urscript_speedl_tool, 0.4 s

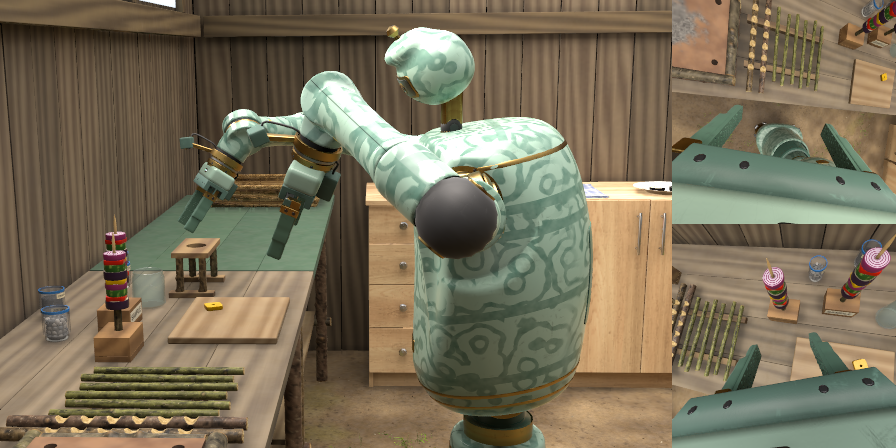R -296 330 1706, -53 83 -18, -32 0 95, 68. L -77 260 1256, -35 90 26, 16 -22 96, 110. Base. Camera 586, 0 19 98, 100 1 0

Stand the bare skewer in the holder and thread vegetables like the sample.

speedl(in_tool([-0.002, 0.001, -0.005, -0.01, -0.01, 0.00]), a=5) # right
rq_move(90) # right
speedl(in_tool([0.000, 0.000, 0.000, 0.00, 0.00, 0.00]), a=5) # left
rq_move(0) # left
set_base([0.000, 0.000, 0.000])
